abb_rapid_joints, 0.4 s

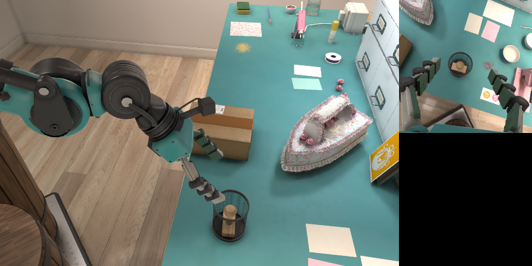R joints -69 6 123 -11 56 -161, 470 526 210, 35 47 -81, 81 -59 0, 96. Camera 781 265 708, -59 42 -69, 58 82 0
MoveAbsJ [-69.1,5.9,123.1,-11.0,55.5,-161.2], vmax, fine, tool0;
g_MoveTo 96.0;

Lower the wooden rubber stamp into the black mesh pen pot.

MoveAbsJ [-69.3,4.8,123.2,-11.7,54.4,-160.6], vmax, fine, tool0;
g_MoveTo 116.0;
